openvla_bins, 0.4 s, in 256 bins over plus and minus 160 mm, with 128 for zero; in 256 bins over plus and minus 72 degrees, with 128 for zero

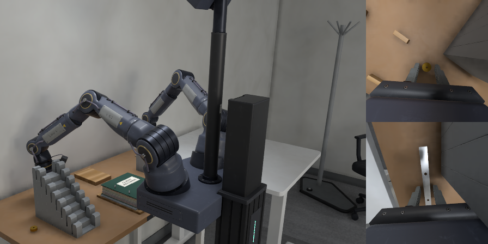R -184 192 1985, -4 96 26, -56 20 -80, 32. L -540 306 1512, 21 95 24, -8 26 -96, 40. Base. Camera 746, 4 -96 -27

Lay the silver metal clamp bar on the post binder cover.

128 134 129 128 128 128 0 128 133 130 128 128 128 0 128 128 128
